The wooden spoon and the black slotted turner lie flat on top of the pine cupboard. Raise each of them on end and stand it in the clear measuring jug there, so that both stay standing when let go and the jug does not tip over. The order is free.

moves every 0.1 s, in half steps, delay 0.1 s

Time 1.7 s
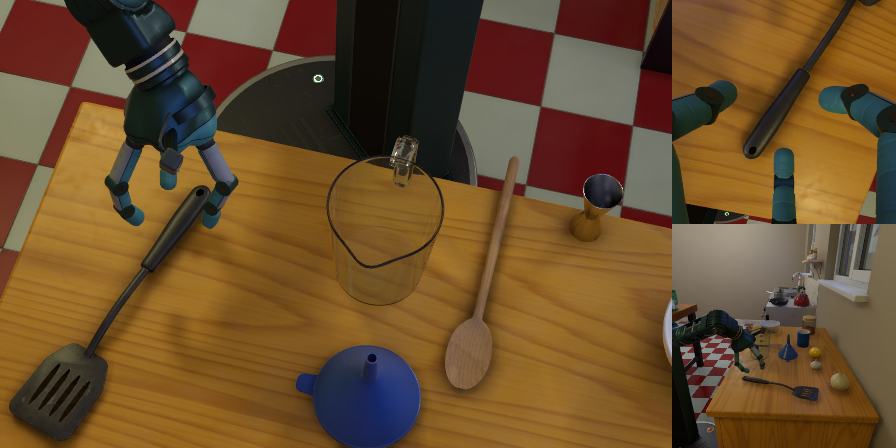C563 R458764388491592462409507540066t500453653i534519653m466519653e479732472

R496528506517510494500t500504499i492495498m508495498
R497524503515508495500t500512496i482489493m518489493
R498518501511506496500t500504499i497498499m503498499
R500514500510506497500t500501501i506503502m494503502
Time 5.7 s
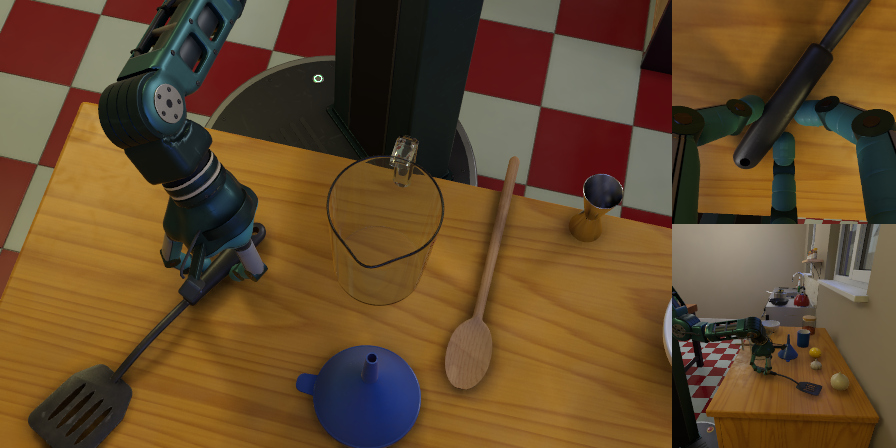C563 R471778378500600500421500562024t500474652i515509650m485509650e477725452

R500456500i492490494m507490495
R500454500i492490495m507490496
R500470500i493490495m507490496
R500488500i493489495m506489496
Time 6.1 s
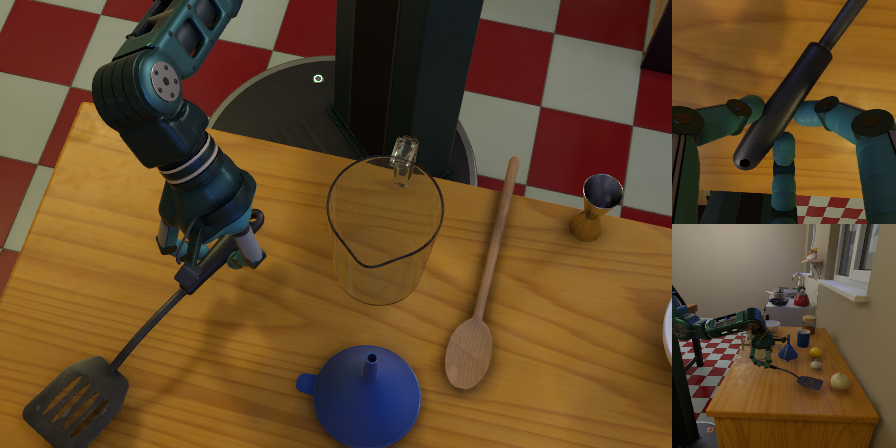C563 R471769378500600500421500562024t500474652i515509650m485509650e477724451

Ri494489495m506489495
Rt500519492i494489495m506489495
R500500500500498500500i494489495m506489496
R501494502497492505500i494489495m505489496
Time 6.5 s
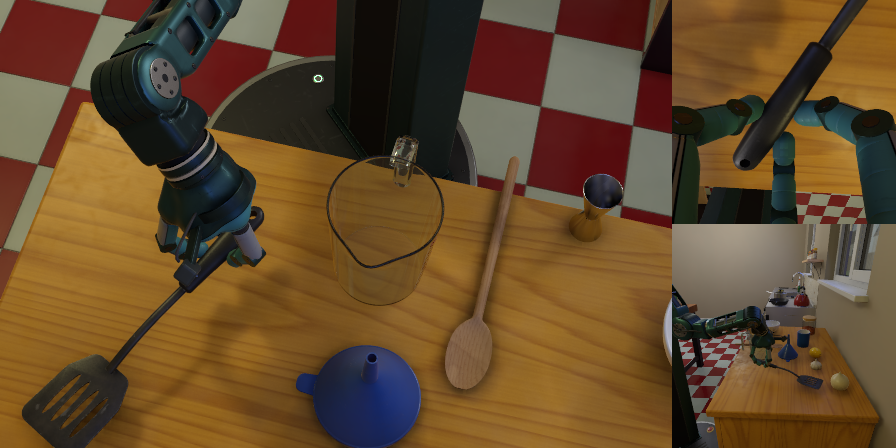C563 R471769378500600500421500562024t500474652i515509650m485509650e476724451

R503486501496486512500i495488495m505488496
R506480498493478517500t500519491i495488495m505488496
R507476496492472521500i495488495m504488496
R506474494493470523500i496488495m504488496
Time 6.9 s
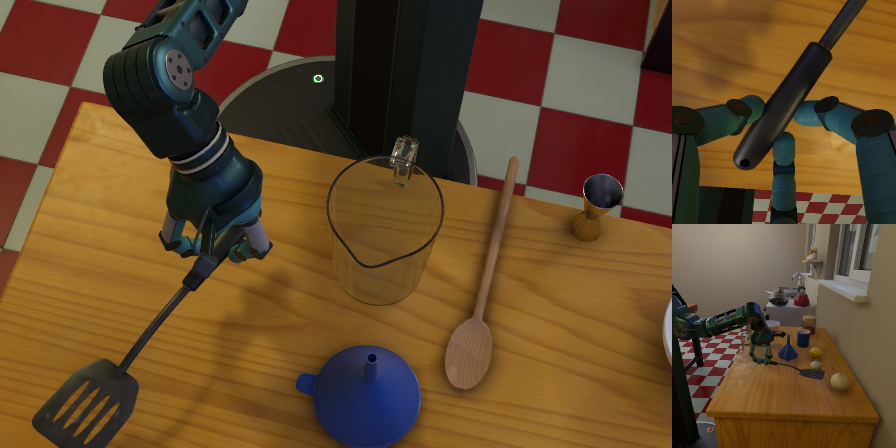C563 R471766378491600496415495552024t500474652i515509650m485509650e478724451

R508474491493468523500i496488495m504488496
R508474487493468523500i497488496m503488496
R508474485493468523500i497488496m503488496
R507474483495470525500i497487496m503488496
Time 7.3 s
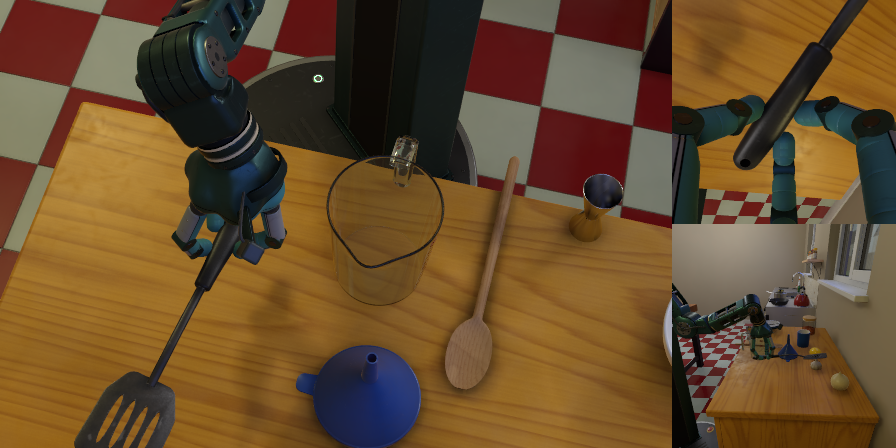C563 R472761375476596487407481532024t500474652i515509650m484509650e481724450

R506474481495470525500t500520491i497487496m503488497
R507476477494468525500i497487496m503488497
R508476472495468523500i497487496m503488497
R509476470495468523500i497487496m503488496
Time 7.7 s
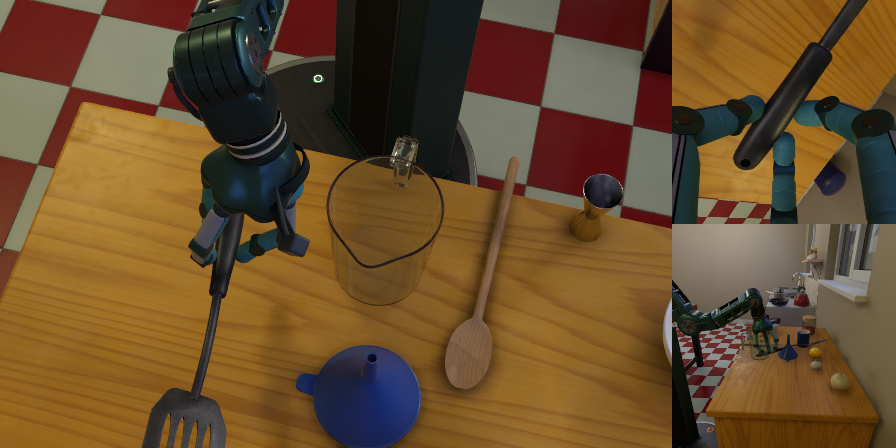C563 R473756372465591478406468514024t500475652i515509650m484509650e484723447

R508476468495470525500i497487496m503488496
R508476466497470524500i497487496m503488497
R508476466497468524500i497487496m503488497
R509474463497468524500i497487496m503488497
